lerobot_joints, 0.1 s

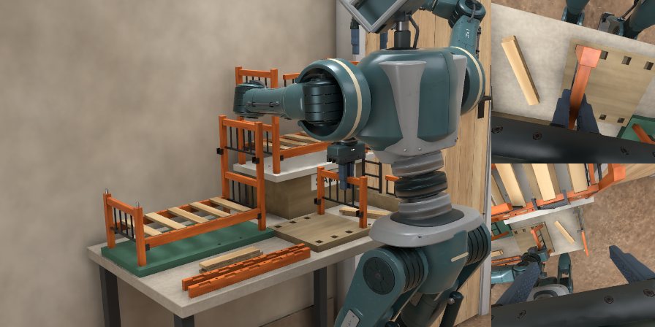R joints 143 52 -109 94 -56 112 -137, 389 -288 1281, -1 0 -100, 0 -100 0, 110. L joints 85 -3 -103 102 -97 79 -74, 297 -93 912, 0 0 -100, 0 100 0, 11. Torso joints 434. Base. Camera -958 1200 1406, 78 -58 -23, -60 -80 -4
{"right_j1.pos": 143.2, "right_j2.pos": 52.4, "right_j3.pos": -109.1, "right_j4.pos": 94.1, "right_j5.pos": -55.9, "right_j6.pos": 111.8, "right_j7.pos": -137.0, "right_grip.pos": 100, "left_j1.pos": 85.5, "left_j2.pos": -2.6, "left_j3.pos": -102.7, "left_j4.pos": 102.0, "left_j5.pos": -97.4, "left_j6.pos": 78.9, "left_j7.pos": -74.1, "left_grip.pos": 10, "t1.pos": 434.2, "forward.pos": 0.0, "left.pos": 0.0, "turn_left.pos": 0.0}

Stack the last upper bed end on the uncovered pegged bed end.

{"right_j1.pos": 143.2, "right_j2.pos": 52.4, "right_j3.pos": -109.1, "right_j4.pos": 94.2, "right_j5.pos": -55.9, "right_j6.pos": 111.8, "right_j7.pos": -137.0, "right_grip.pos": 100, "left_j1.pos": 87.0, "left_j2.pos": -2.2, "left_j3.pos": -101.0, "left_j4.pos": 102.9, "left_j5.pos": -95.7, "left_j6.pos": 80.2, "left_j7.pos": -73.7, "left_grip.pos": 0, "t1.pos": 434.2, "forward.pos": 0.0, "left.pos": -0.1, "turn_left.pos": 0.0}
